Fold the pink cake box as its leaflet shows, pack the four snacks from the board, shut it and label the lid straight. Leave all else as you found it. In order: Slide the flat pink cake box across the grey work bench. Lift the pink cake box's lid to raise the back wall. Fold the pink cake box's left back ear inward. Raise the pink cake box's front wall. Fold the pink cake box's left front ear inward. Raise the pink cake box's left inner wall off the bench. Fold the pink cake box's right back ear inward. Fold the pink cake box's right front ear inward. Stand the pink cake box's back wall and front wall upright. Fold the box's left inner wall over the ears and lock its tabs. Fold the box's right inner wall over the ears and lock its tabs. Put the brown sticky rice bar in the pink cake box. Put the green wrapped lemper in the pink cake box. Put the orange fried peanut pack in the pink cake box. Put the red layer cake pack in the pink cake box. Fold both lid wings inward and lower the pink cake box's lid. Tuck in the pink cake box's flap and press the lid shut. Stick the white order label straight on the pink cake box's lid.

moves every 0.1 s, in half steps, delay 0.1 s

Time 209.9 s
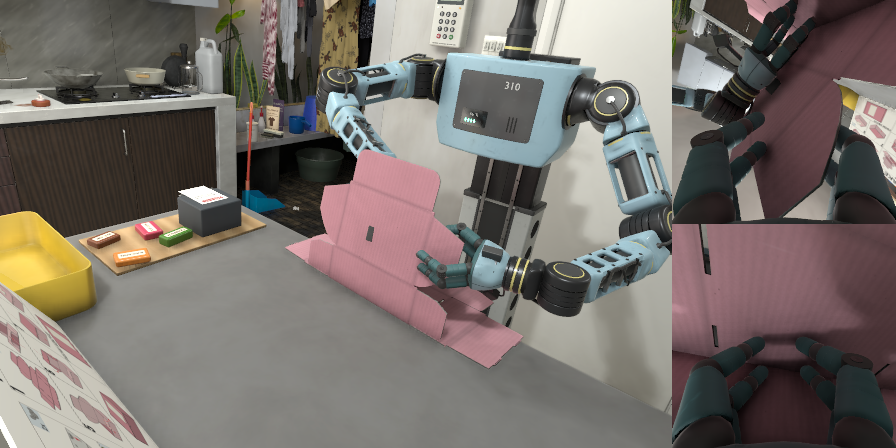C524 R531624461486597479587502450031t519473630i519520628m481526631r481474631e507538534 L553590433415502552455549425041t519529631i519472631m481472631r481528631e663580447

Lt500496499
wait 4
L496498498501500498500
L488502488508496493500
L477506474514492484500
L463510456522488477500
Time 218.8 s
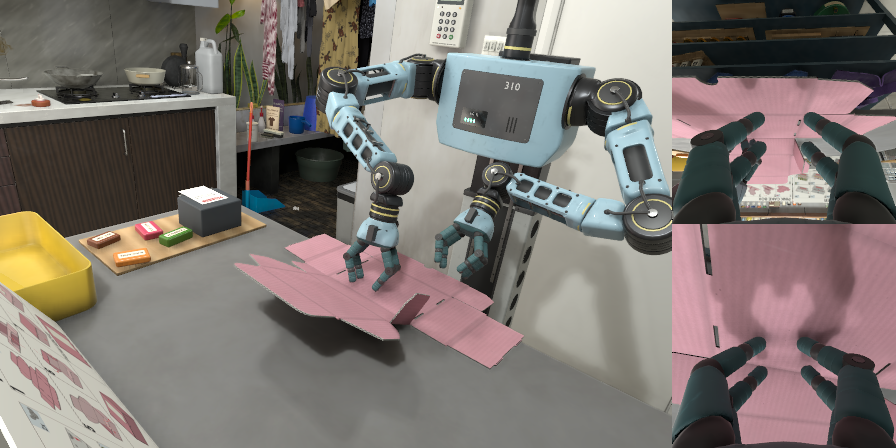C524 R531624461486597479587502450031t519474629i519521628m481527631r481473631e507538534 L579617471451572451571499429040t519528631i519472631m481472631r481528631e654573439

L535568552463500542500e499552555
L510568520472502531500e508538544
L490554493483502518500e511524527
L474530475489502508500
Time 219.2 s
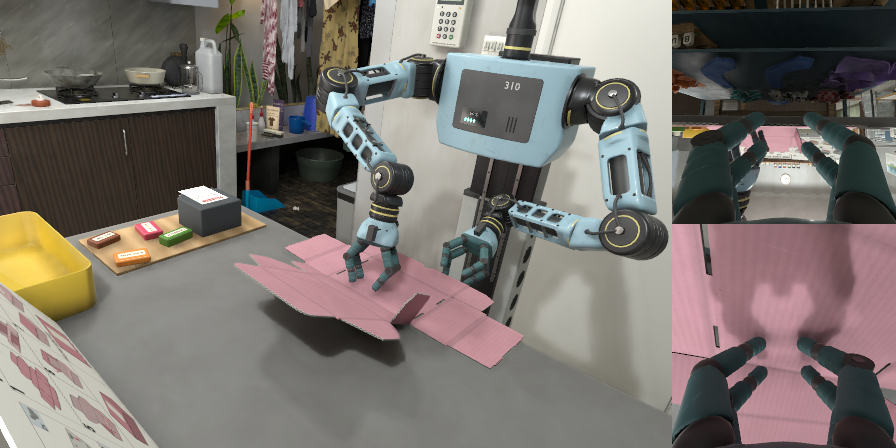C524 R531624461486597479587501450031t519474629i519521628m481527631r481473631e507538534 L584627479437547438571501429040t519528631i519472631m481472631r481528631e654582448

L464512463
L467488467
L479466479
L487442485507500494500
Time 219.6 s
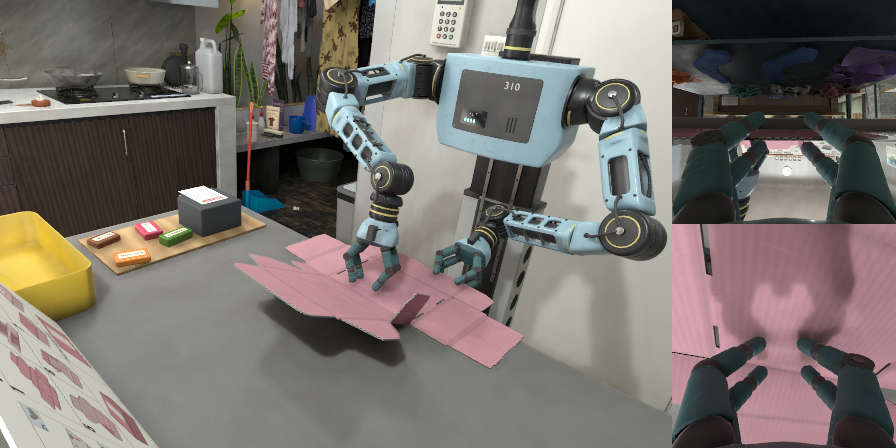C524 R531624461486597479587501450031t519474629i519521628m481527631r481473631e507538534 L578628474436543437570500429040t519528631i519472631m481472631r481528631e654583449

L483426483512500488500
L473422472520500481500
L461428462525500474500e485460462
L450442452528500473500t499500500i500499500e477458460
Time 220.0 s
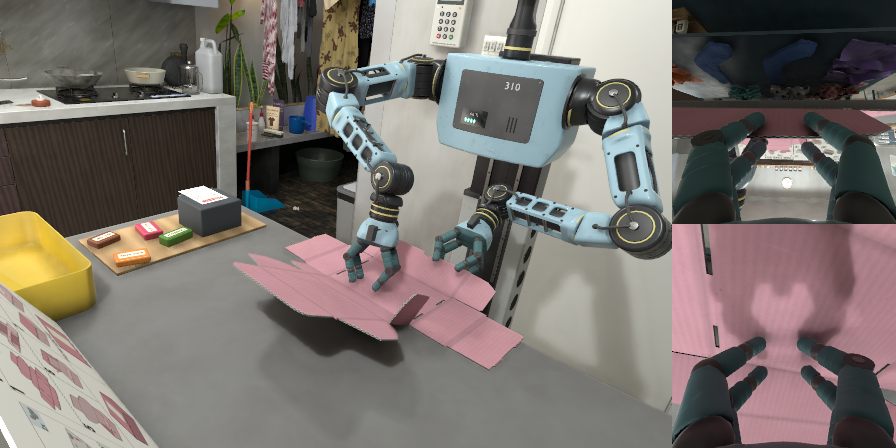C524 R531624461486597479586501450031t519474629i519521629m481527631r481473631e507538534 L576617471440553441570500429040t519528631i519472631m481472631r481528631e655579445

L441456446525500474500
L438474444524500478500
L440492445523500480500i500496501
L452502456518500484500i500495501
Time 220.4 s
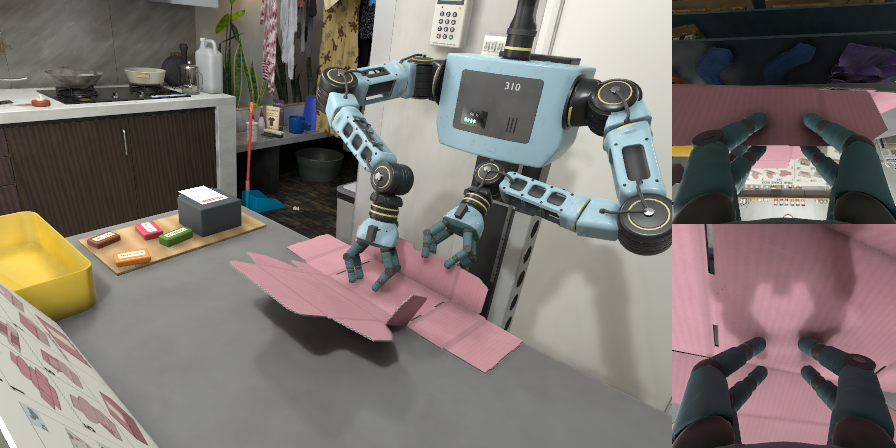C524 R531624460486597478586501450032t519474629i519522629m481527631r481473631e507538534 L567611462450570450570499429037t518528631i519475630m481472631r481528631e651573438

hold
L486500487t501500500i500494501
Li500493502
hold
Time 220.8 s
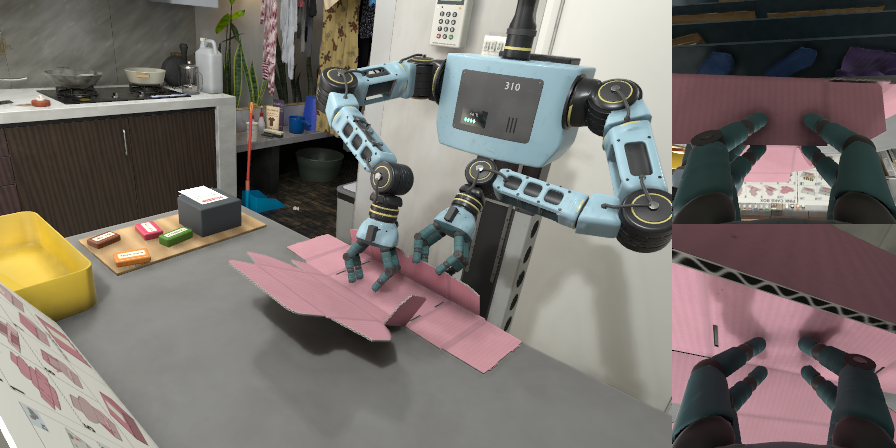C524 R530624460486597478587501450032t518474630i519522629m481527631r481473631e507538534 L563612458454577456569500428038t518528631i519474630m481472631r481528631e649570437

L495500497500496500500i500493502
hold
Li500492502
hold
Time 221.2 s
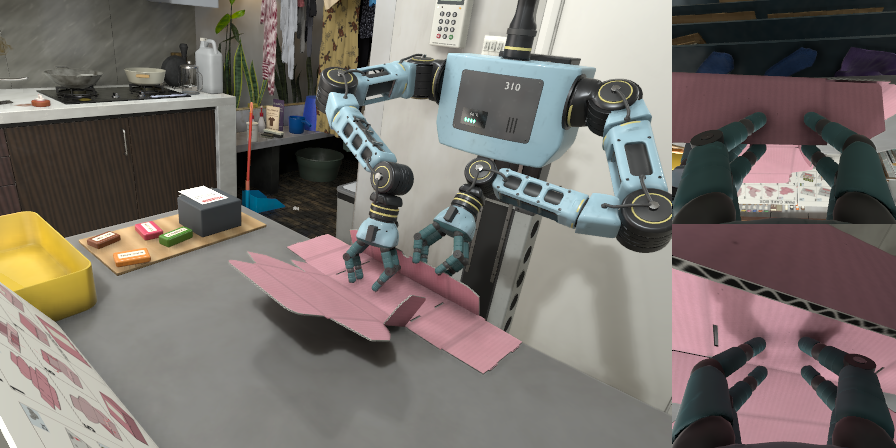C524 R530624460486597478587501450032t518474630i519522629m481527631r481473631e507538534 L562612458454577456569500428038t519528631i519474630m481472631r481528631e649570437

hold
Li500491502r500500499
Li500491503
Li500490503
hold
Li500489502
Li500489502
hold
Lt500499500i500493502m500501500
L505492503504500495500t500495500i500503501m500505500r500495500
L522478510513504486500i500504500
L531460510524506472500t500495500i500505500m500505500
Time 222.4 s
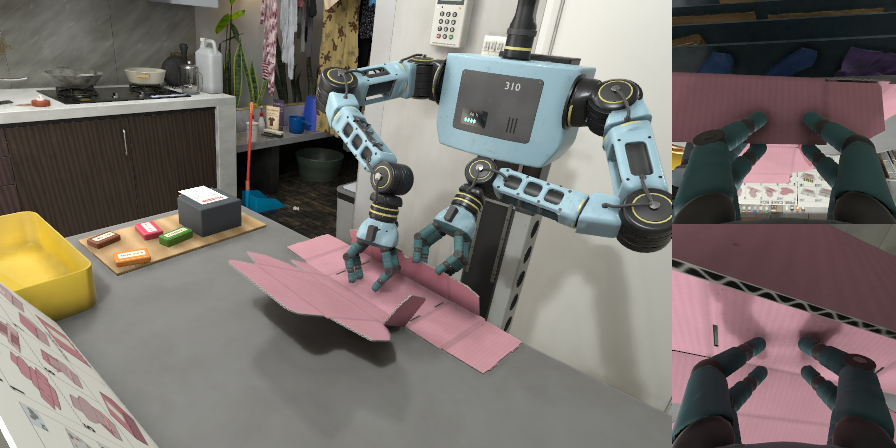C524 R530624460486597478587501450032t518474630i519522629m481527631r481473631e507538534 L563611458454578457569500428037t519527631i519474631m481473631r481527631e649570436

L535450501534506461500t500495500i500507499m500505500r500495500
L543450485544504459500t500495500m500505500r500495500
L555458466550504464500t500495500i500506500m500505500
L571472447555506477500t500495500i500505500m500505500r500495500
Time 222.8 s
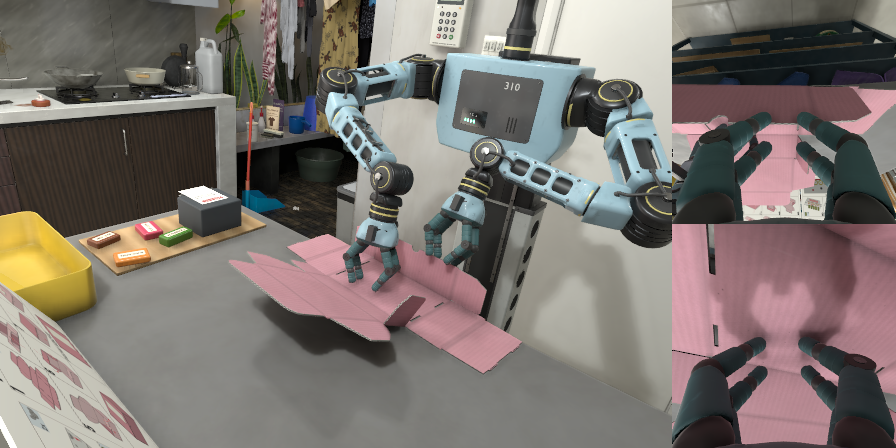C524 R530624460486597478587501450032t518474630i519522629m481527631r481473631e507538534 L569605459469591474566501425024t519520631i519480631m481479631r481521631e650565433

L588488431554508492500t500495500i500505500m500505500r500496500
L599496420555506506500t500495500i500505500m500505500r500496500
L604498414552506511500t500495500i500505500m500505500r500496500
L598508422549504514500t500495500i500505500m500505500r500496500
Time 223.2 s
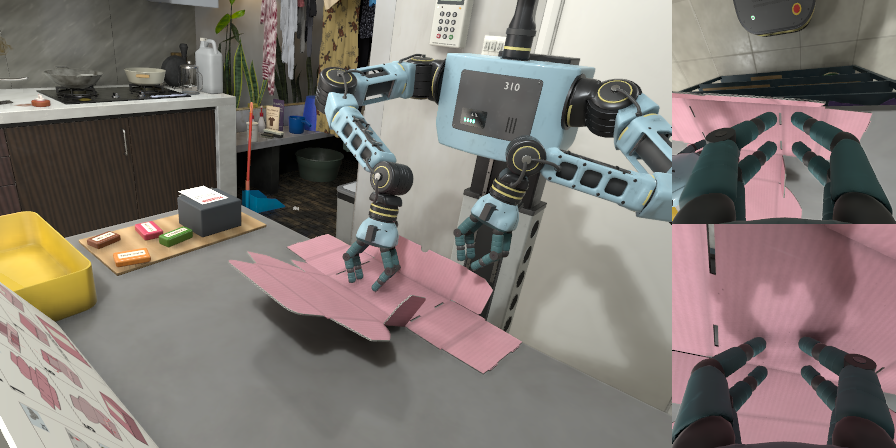C524 R530624460486597478587501450032t518474630i519523629m481527631r481473631e507538534 L583602449477597505564519425012t519514631i519486631m481485631r481516631e670556431

L587524437545504517500t500495500i500505500m500505500r500496500
L570556469535504519500t500495500i500505500m500505500r500496500
L553590500526502519500t500495500i500505500m500505500r500496500
L535602525518502519500i500505500m500505500r500496500
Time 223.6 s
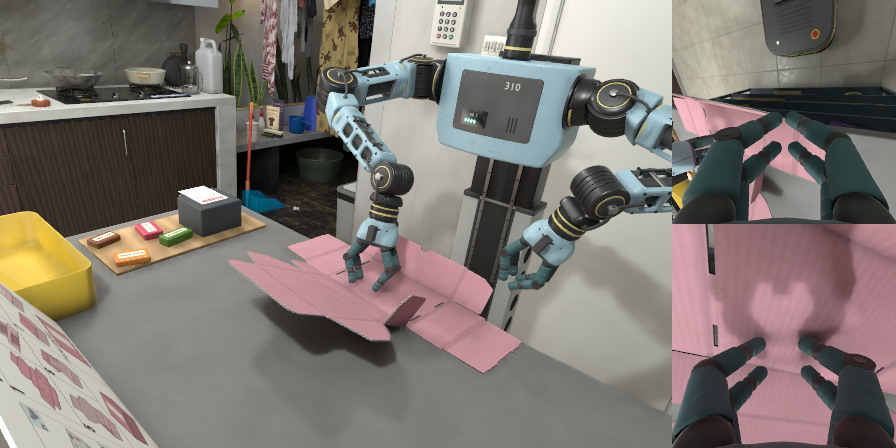C524 R531624460486597478587501450032t518474630i519522629m481527631r481473631e507538534 L598605438468589532559545433000t519508631i519491631m481491631r481512631e690545436

L519590535514500518500m500504500r500496500
L498562543509500513500r500496500
L474536550507500512500i500503499r500495500
L460516543507500510500t500495498i500507497m500505498r500496498
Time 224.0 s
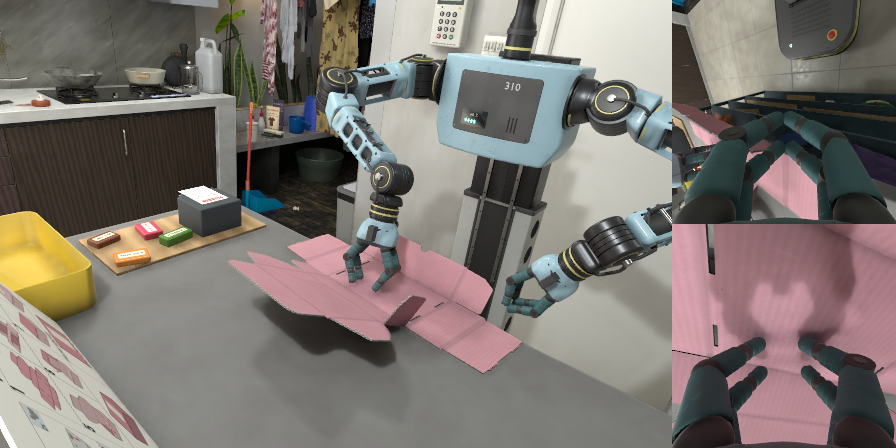C524 R531624460486597478587501450032t518474630i519522629m481527631r481473631e507538534 L603621443459582541553558438000t519506632i519493632m481494632r481509631e693546439

L454506523507500508500i500508497m500506497r500495498
L450502494508500506500r500496498e465534490
L442500468509500504500r500496498
L432500462508500502500t500495498
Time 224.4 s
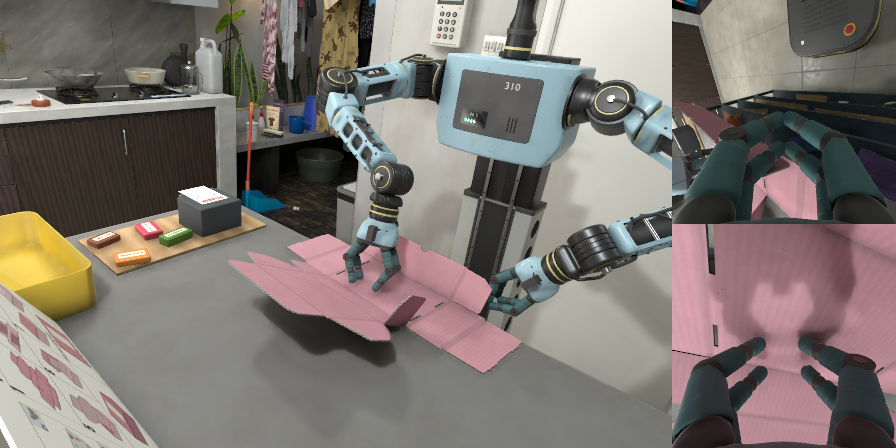C524 R531624460486597478587501450032t518474630i519522629m481527631r481473631e507538534 L595623448455577545549563440000t519506632i519494632m481495631r481508631e689552439

L422498468507500499500i500507497
L420496482504500495500t500496498
L418496497i500506497
L417498508
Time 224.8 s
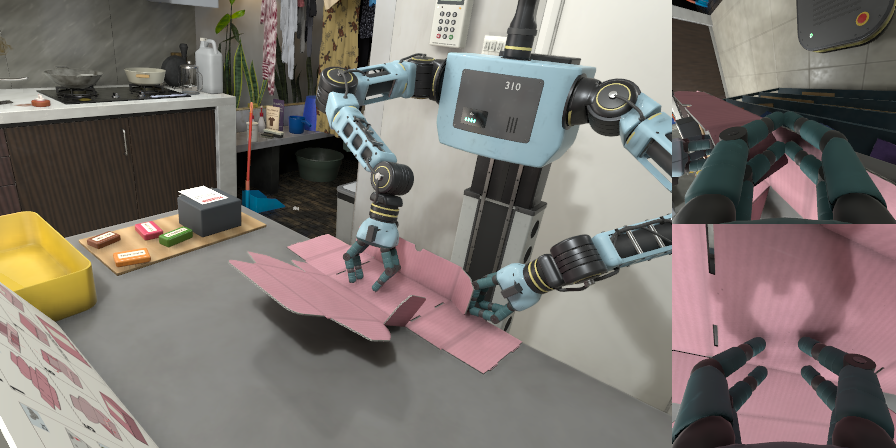C524 R531624460486597478587501450032t518474630i519522629m481527631r481473631e507538534 L583623442455575549549566443000t519506632i519494632m481495631r481508631e678560436

L418498519
L426500531500500500500r500496498
L437500541t500497498
L454498538i500504498
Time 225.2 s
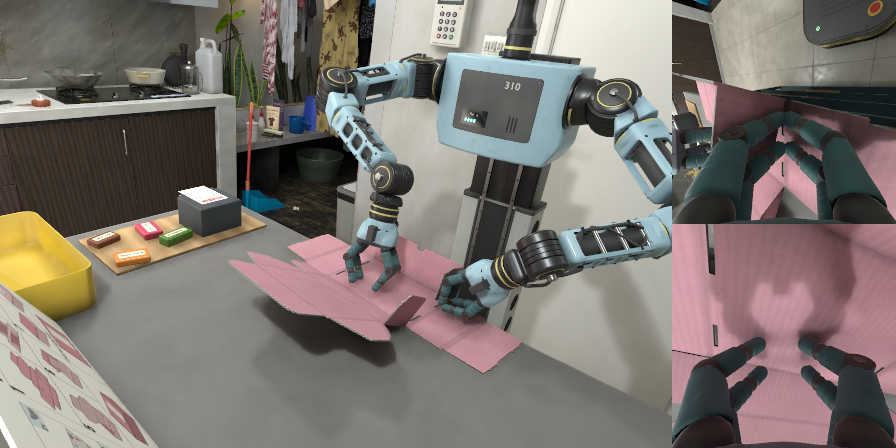C524 R531624460486597478587501450032t518474630i519522629m481527631r481473631e507538534 L570623444456575549550566443000t519506631i519495631m481495631r481508631e666565435

L475500526r500496498
Lm500504498
L498500504t500497498
hold
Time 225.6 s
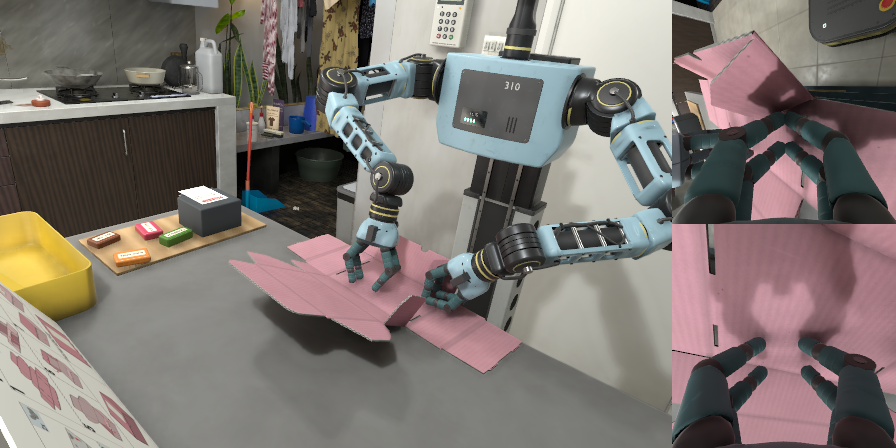C524 R531624460486597478587501450032t518474630i519522629m481527631r481473631e507538534 L564622449456575549550566443000t519506631i519494631m481495631r481508631e662567436

Li500504498
Lr500497498
Lt500497499
Li500503498
Lt500498499
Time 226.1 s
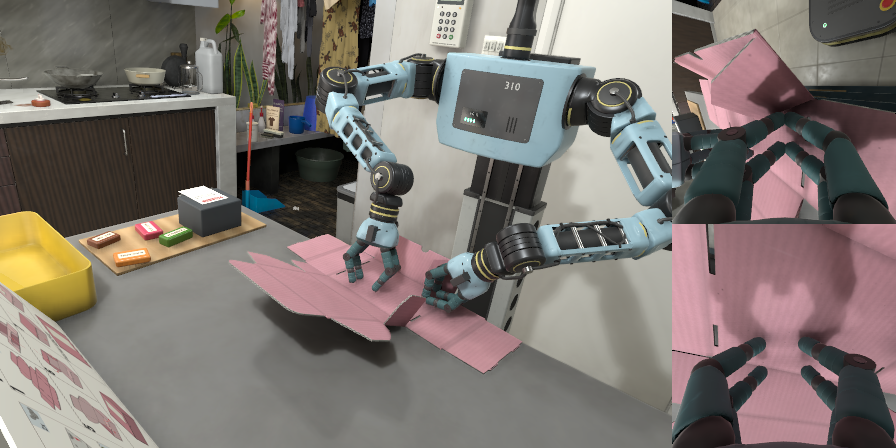C524 R531624460486597478587501450032t518474630i519522629m481527631r481473631e507538534 L564622449456575549550566443000t519507631i519494631m481495631r481508630e662567436

hold
hold
hold
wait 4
L516496481i500502498m500503498r500497499
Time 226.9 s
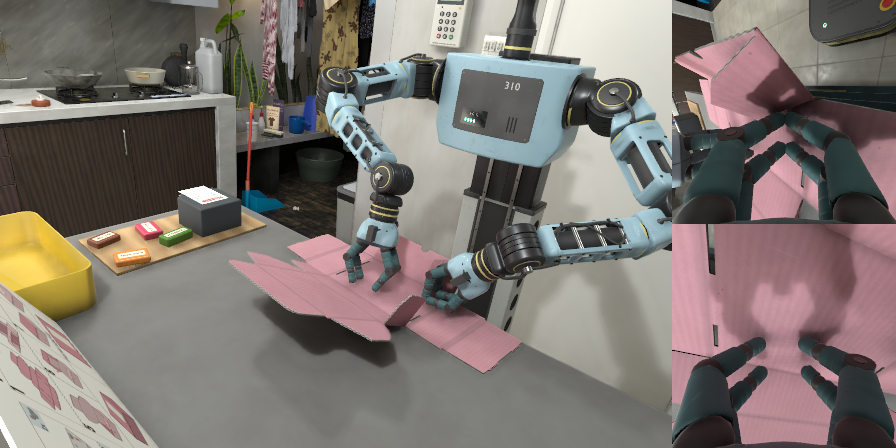C524 R531624460486597478587501450032t518474630i519522629m481527631r481473631e507538534 L564622449456575549550566443000t519507630i519494630m481496631r481509630e662567436

L537494460t500504500i500497500m500497500r500501500
L567490441502500505500t500512501i500488501m500489501r500509501
L592490439504500511500t500516501i500483501m500484501r500513501
L611490452507502519500i500486501e598456508
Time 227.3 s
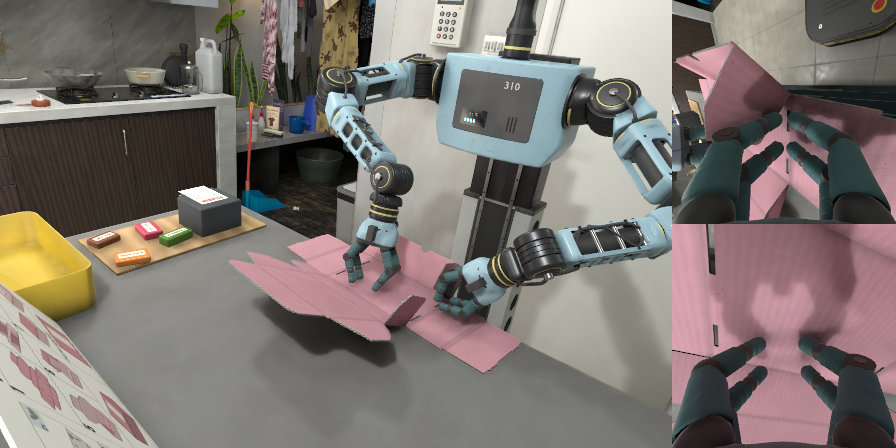C524 R531624460486597478587501450032t518474630i519522629m481527631r481473631e507538534 L571621442455574549549567444010t519514631i519488631m481490631r481513631e666566435

L623492469509502524500t500506500i500493500r500506500
L627492480510502527500t500501500
L625492483510502527500t500499500
L604498485509502524500i500501500
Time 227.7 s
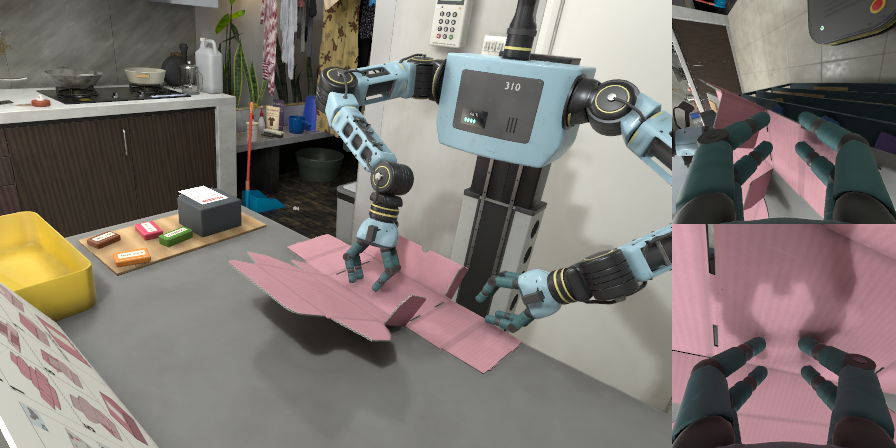C524 R531624460486597478587501450032t518474630i519522629m481527631r481473631e507538534 L592620436445565553538576447029t519523631i519478631m481479631r481521631e684557438

L577508487507502519500t500499500
L541534493m500501500
L513556495502502505500t500499500i500501500
L492556494
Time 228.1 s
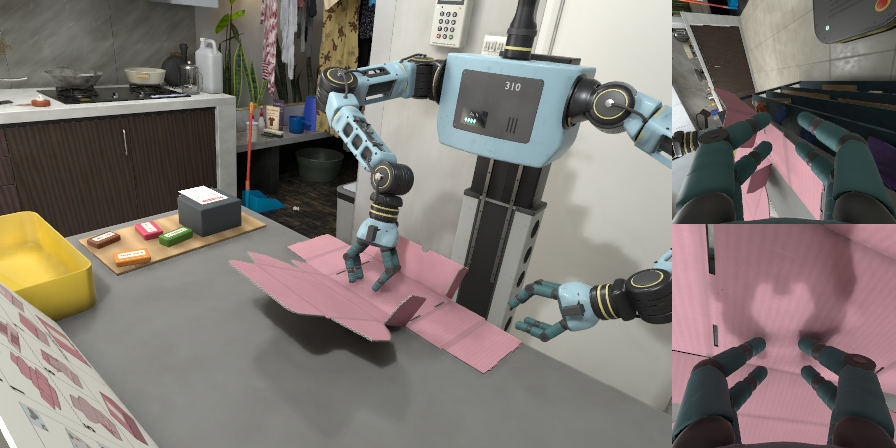C524 R531624460486597478587501450032t518474630i519522629m481527631r481473631e507538534 L604622434439557556530581449027t519521631i519479631m481479631r481521631e692552441

L480538486t500499500i500501500r500499500
L465518475
L460506468
L466486473
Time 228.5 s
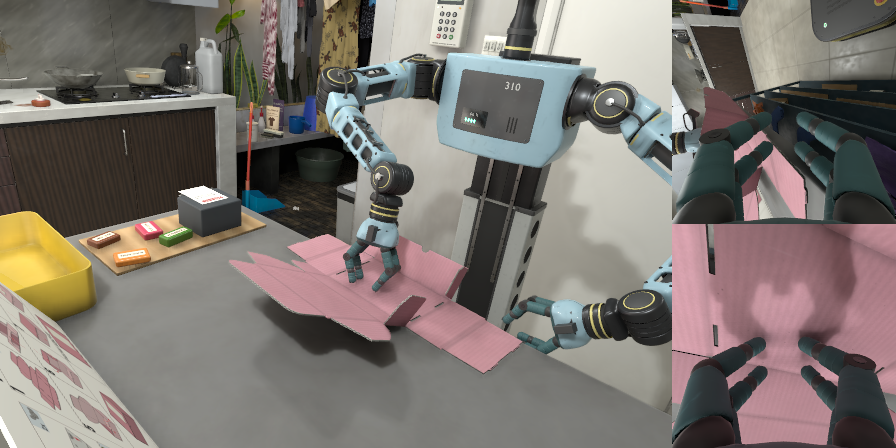C524 R531624460486597478587501450032t518474630i519522629m481527631r481473631e507538534 L602629431440556557529582450025t519520631i519480631m481480631r481519631e688559441

L470468475
L471446478r500502500
L472428476495506502500
R492504498500500500500 L493502497500500500500 B500500500
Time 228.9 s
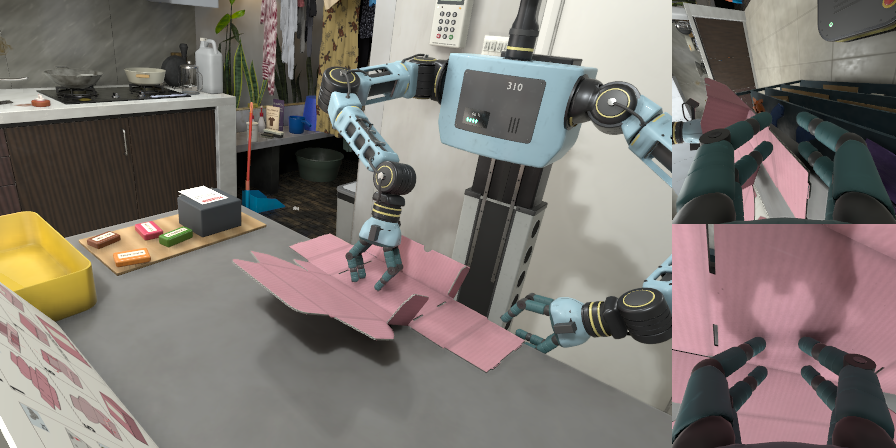C524 R532624461486597478587501450033t519474630i519523629m481527631r481473631e507539534 L601627431438554556533583455025t519520631i519480631m481480631r481527631e687560441

L495508497494502499500r500490500
Lr500487500
R497506501 Lr500492500
hold
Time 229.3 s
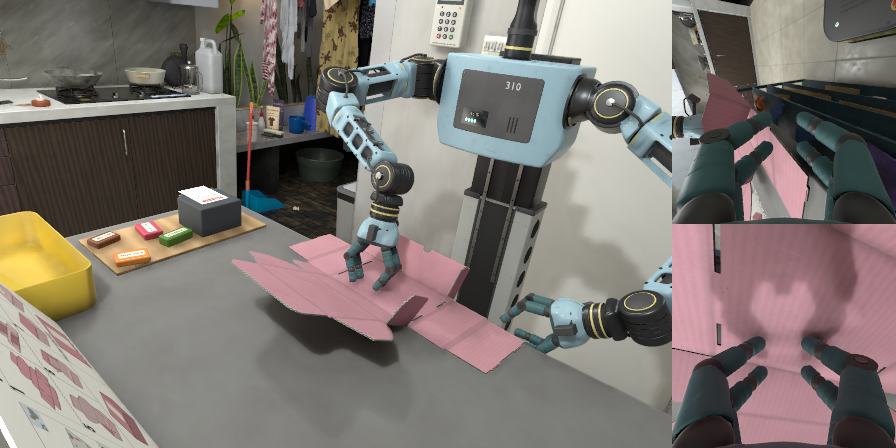C524 R531624461486597479587501450036t519473630i519526630m481527631r481473631e507538535 L600627431437554556534584458025t519520631i519480631m481480631r481522631e687560442

L496498500r500494499
L504498506490512502500
L516496514485518504500
L515480516481516498500
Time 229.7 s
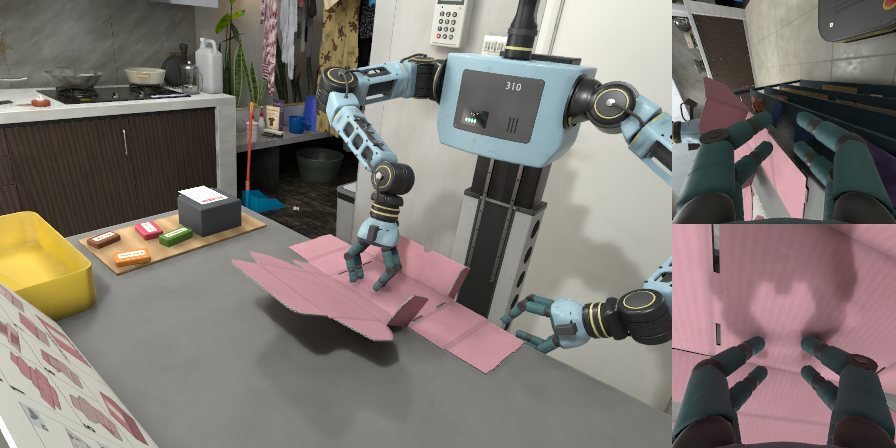C524 R531624460486597479587501450036t519473630i519525630m481527631r481473631e507538534 L601628431438556556533583454025t519520631i519480631m481480631r481519631e688560442

L508460515482512492500
L499446513485504484500r500502500
L489442508487500481500r500504501
L469458495489498477500
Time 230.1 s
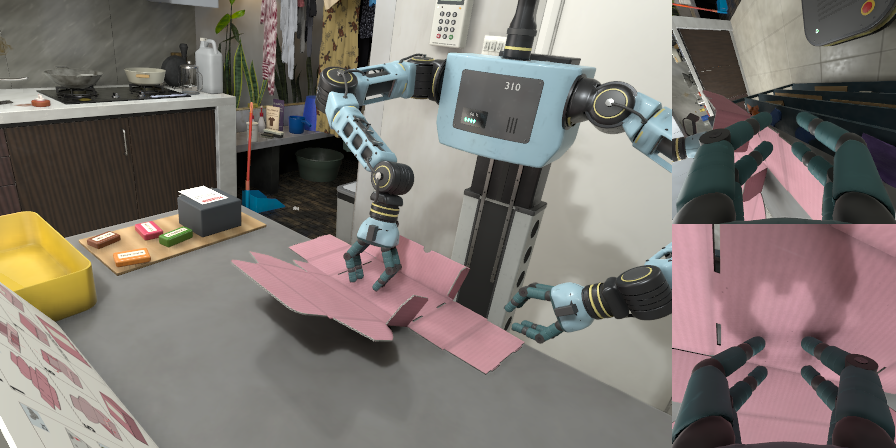C524 R531624460486597479587501450036t519473630i519525630m481527631r481473631e507538534 L603622433445564553534576444025t519520631i519480631m481480631r481517631e691554441

L447478477487498476500
L425494463486500474500
L416500454486498474500r500501500
L431506463487498476500
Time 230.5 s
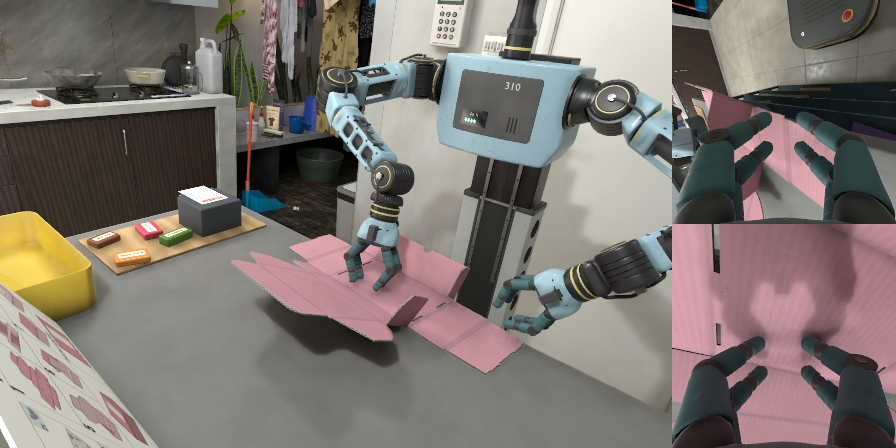C524 R531624460486597479587501450036t519473630i519525630m481527631r481473631e507538534 L594618429455575547545565439025t519520631i519480631m481480631r481520631e686555438

L454514476491498482500
L478526490
L495532497
L499526502
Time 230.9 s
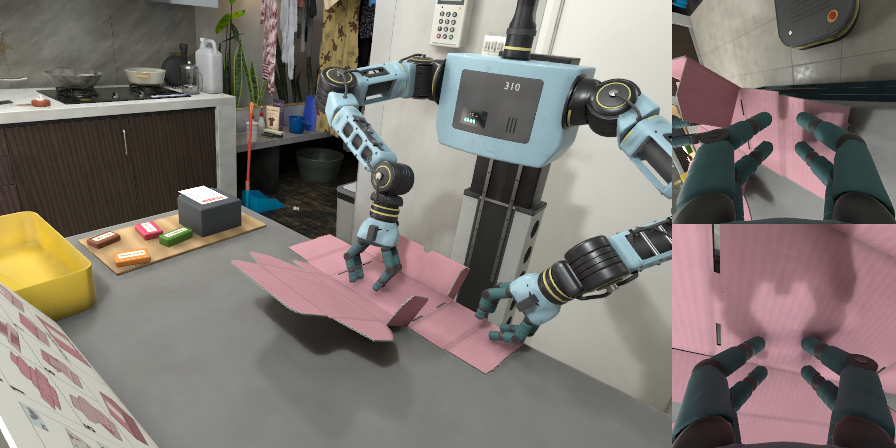C524 R531624460486597479587501450036t519473630i519525630m481527631r481473631e507538534 L586621425462582544551558437025t519520631i519480631m481480631r481520631e674561435

hold
R502506501500498500500 L505510509500498500500
R504506500500496500500 L509508513500494500500t499504501r500503501
R505506498500492500500 L516508518500492500500r500504501e525488503
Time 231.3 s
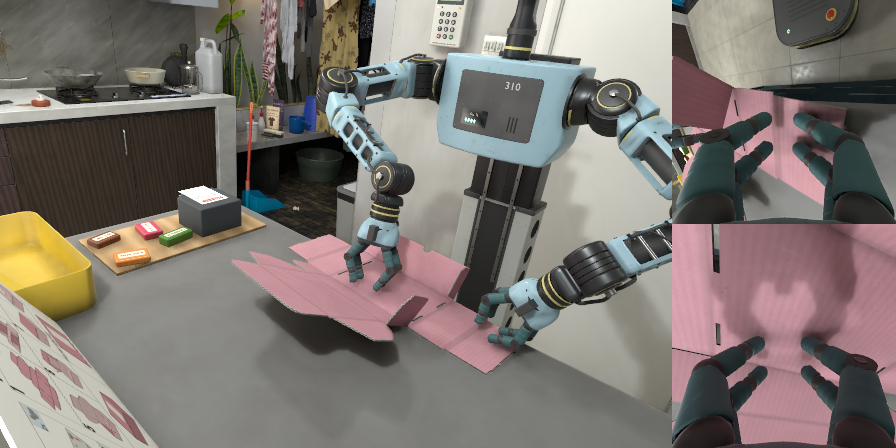C524 R531624460486597479587501451036t519473630i519525630m481527631r481473631e507538534 L587623424462582543552557437021t519517630i519480631m481480631r481517630e674561435

R507506499498490499500i500502501m500499500 L519508520500490500500t499506502r500505501
R508506497498490499500t500501500i500501501r500501500 L521506521502490501500t500507502r500506501
R508506497498490499500 L519506520502490501500t500508503r500507502
R508506497m500499500 L517506517502492501500t500509503r500507502
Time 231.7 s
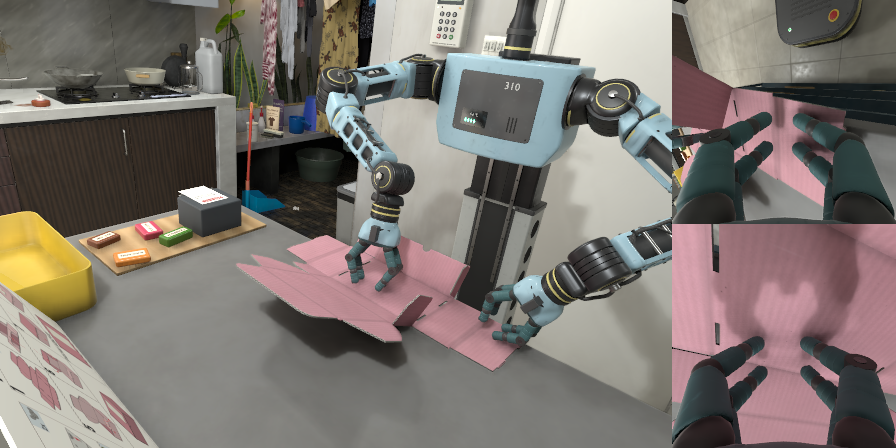C524 R532624460488597478590501456036t519472630i519524630m481526631r481473631e508538534 L590623427459582540556557439021t518517630i519480631m481480631r481517630e678559436

R505506498500494500500 L512508512r500508502
Ri500502501 Lt501510503
Rm500501500 L504508506r500508502
Rr500499500 L506492505501498503500t501511503
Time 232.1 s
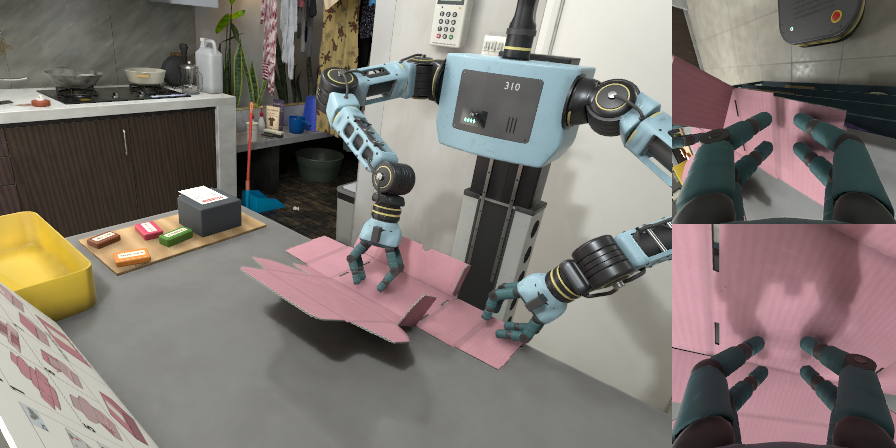C524 R533624459489597478591501459036t519472630i519524630m481526631r481474631e508538534 L591623428458582539557557441022t518517630i519480631m481480631r481518630e681557436

Ri500503501 L510476507503498508500r500509502
Rt500500501 L519472511505500513500t501511502
L531478519507502519500r500501500
L556492535511504527500t500496499r500496499
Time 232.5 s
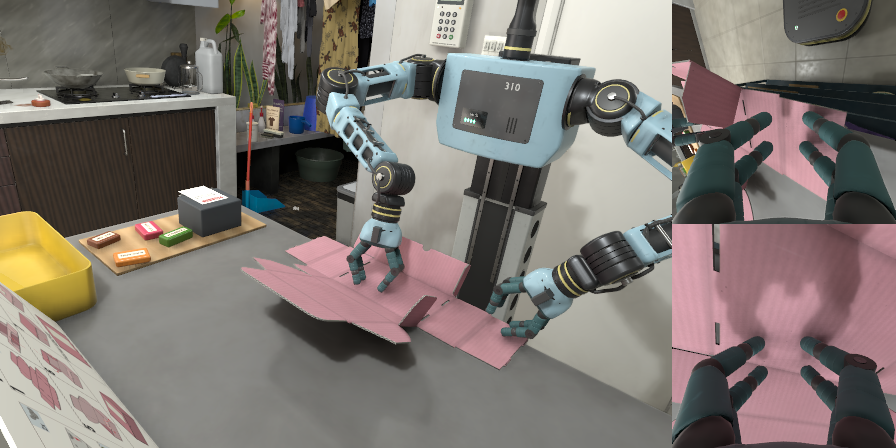C524 R533624459489597478591501459036t519473630i519525630m481527631r481473631e508538534 L593619430454579541555561442032t519528633i519480631m481480631r481526632e685555437

L578500550516504536500t499493498r500495499
L584504552517504539500t499493498r500496499
L574504545516504536500t500496499
L548502529510502525500r500498500
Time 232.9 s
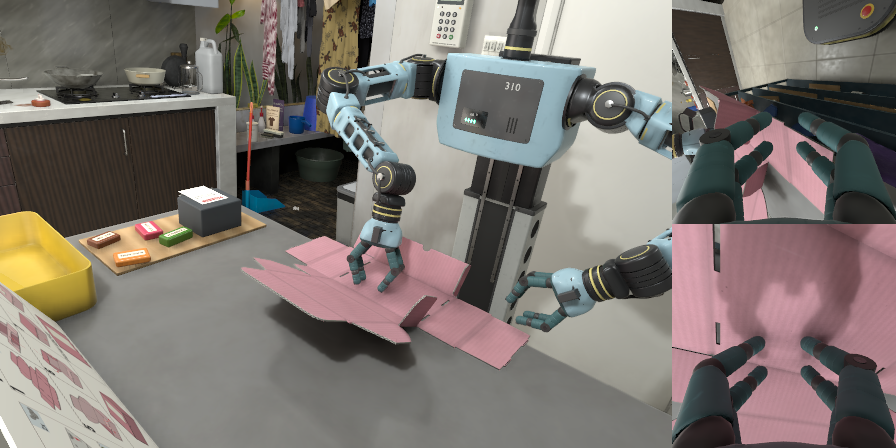C524 R533624459488597478591501459036t519473631i519525630m481527631r481473631e508538534 L605619437441565548539575447026t518522631i519480631m481480631r481522631e695546441

L522502515505502513500t500499500r500499500
L506500507
hold
hold
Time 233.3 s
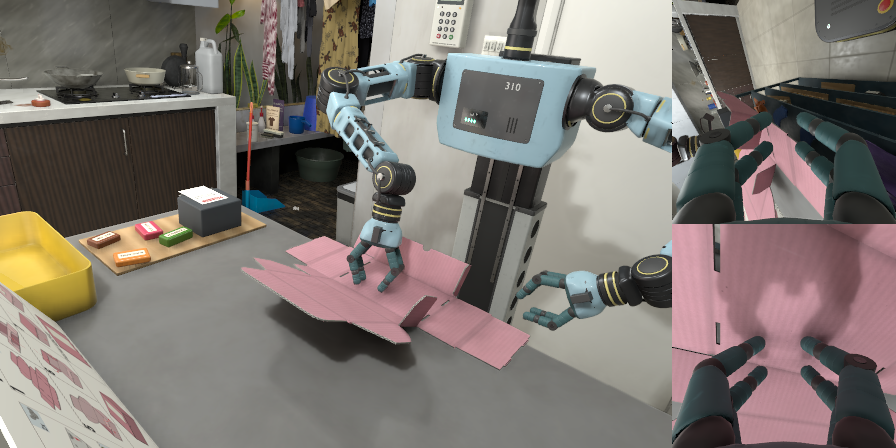C524 R533624459489597478591501459036t519473631i519525630m481527631r481473631e508538534 L609619440436558550532580449025t518521631i519480631m481480631r481521631e698542442

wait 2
L497526496
L494550493
L490558489
L485548484
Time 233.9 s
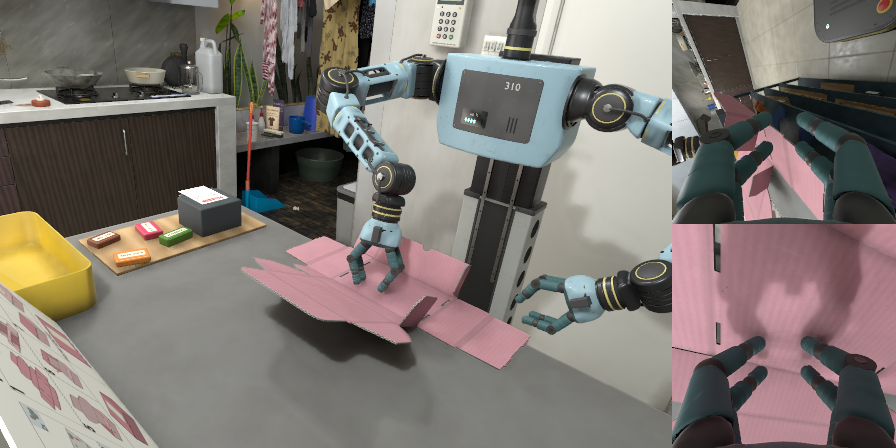C524 R533623459489597478591501459036t519473631i519525630m481527631r481473631e508538534 L609623439436558551532580449025t518521631i519480631m481480631r481521631e697545443

L472528474
L461510464
L466490469
L478474481
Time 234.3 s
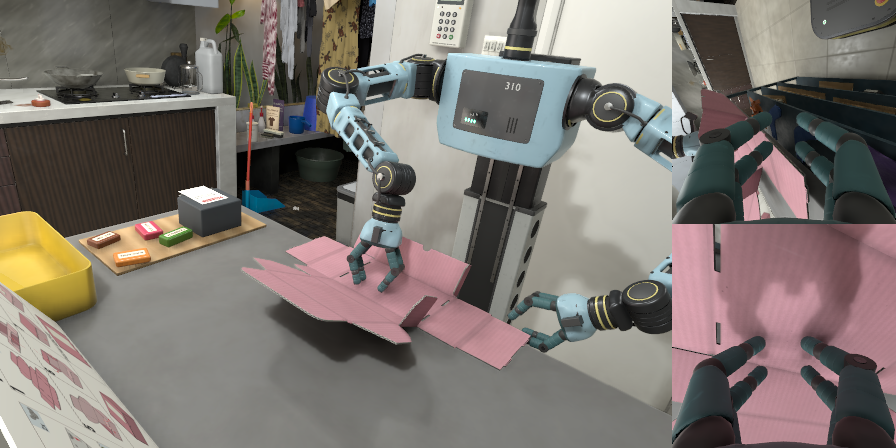C524 R533623459489597478591501459036t519473631i519525630m481527631r481473631e508538534 L605629435436558551532580450025t518521631i519480631m481480631r481521631e693555443

L491454496
L495438502e511460490
L481434498499500497500e504464486
L460438490498500490500
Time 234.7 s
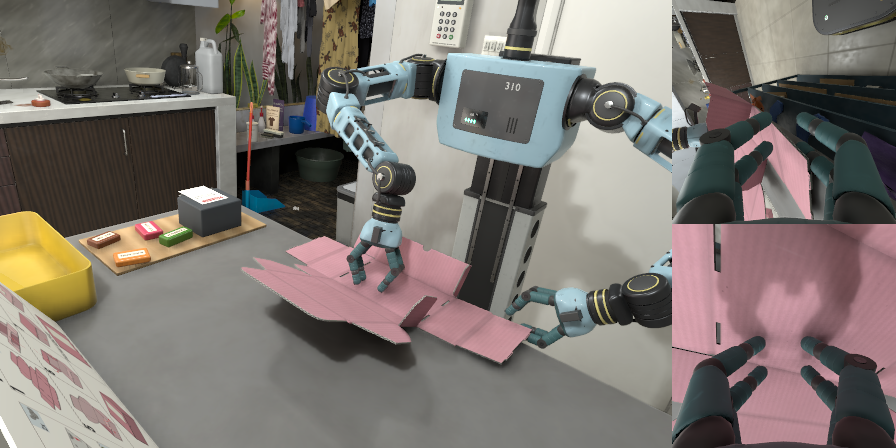C524 R533624459489597478591501459036t519473631i519525630m481527631r481473631e508538534 L603623433436558550533580449025t518521631i519480631m481480631r481521631e693553442

L434436485493498481500
L413428484489498473500
L400420491482498463500r500498500
L396416505476496456500r500497499
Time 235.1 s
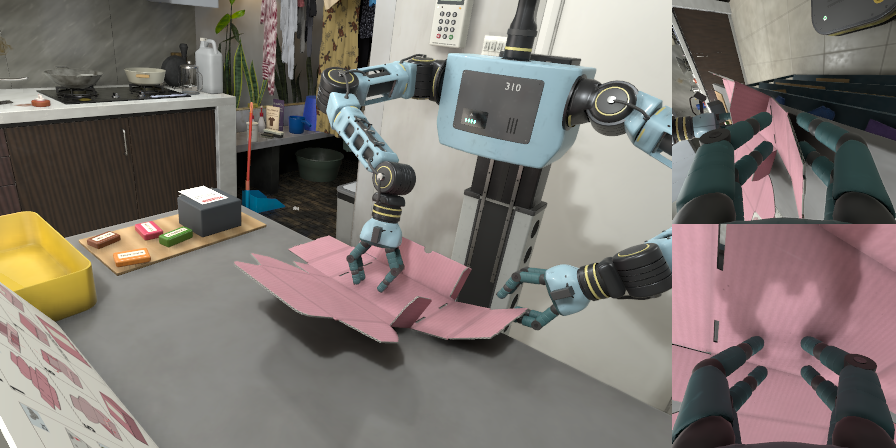C524 R533623459488597478591502459038t519471631i519525630m481527631r481473631e508538534 L594612430442565548540575447025t518521631i519480631m481480631r481522631e689551438

Ri500502501 L399420528467496452500
Rt500503500i500500501m500498500r500502500 L399428550462496449500r500497499
Rt500504500i500499501m500497500r500503500 L401446571457496451500r500497500
Rt500504499i500499500 L401464584452496451500
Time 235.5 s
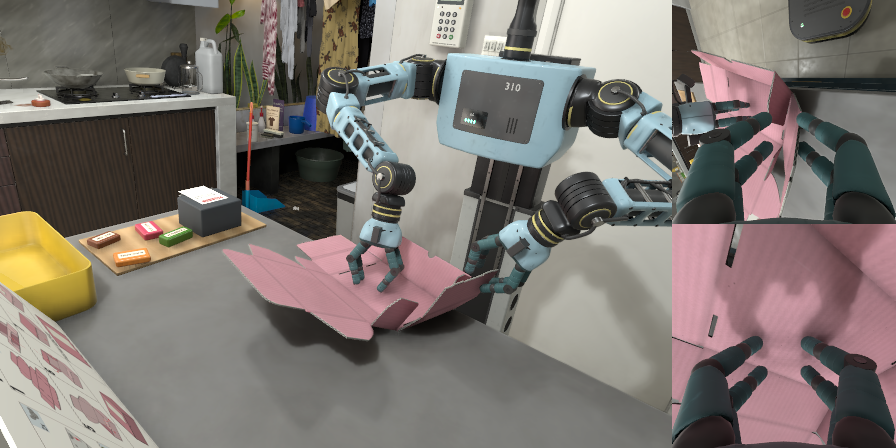C524 R533623459488597478591502459038t519471631i519525630m481527631r481473631e508538534 L577599433462586535559552438025t518521631i519480631m481480631r481521631e672554431

Ri500500501m500499500r500501500 L414478581454496456500
Rt500502499i500501500m500501500r500499500 L429486571460498463500
Rt500501500i500502501 L456492546473500477500r500496499
Ri500504501m500502500r500498500
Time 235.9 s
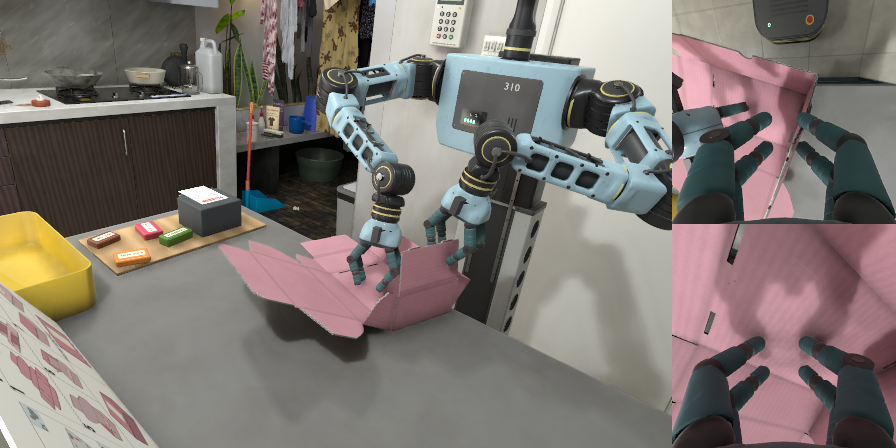C524 R532624459489597478591501459033t519473630i519523630m481524631r481475631e508538534 L563594445487599511570517430026t519521631i519480631m481480631r481522632e644554428

hold
Rt500500501 Lt500498499r500495498
L499496502500500500500t500497499
Rm500501500 Lr500495498
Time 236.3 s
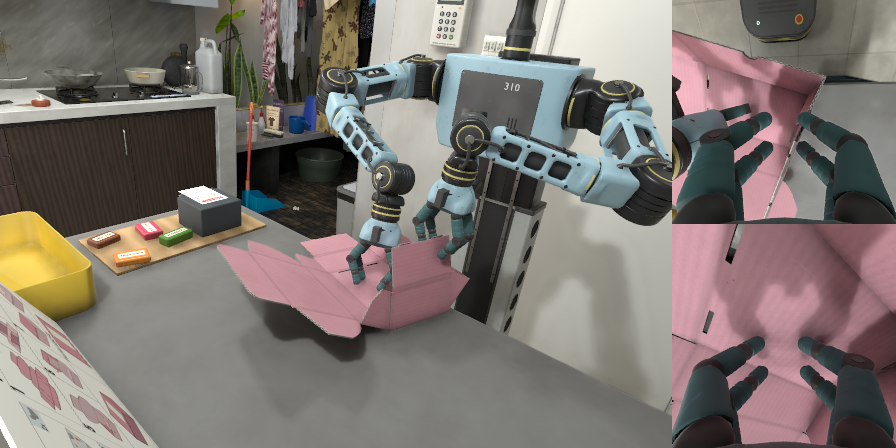C524 R532623459489597478591501459033t519473631i519522629m481526631r481474631e508538534 L561594448492600505570509429026t519522632i519480631m481480631r481522632e638553429

hold
Rr500499500 L498498504
Lt499497499
hold
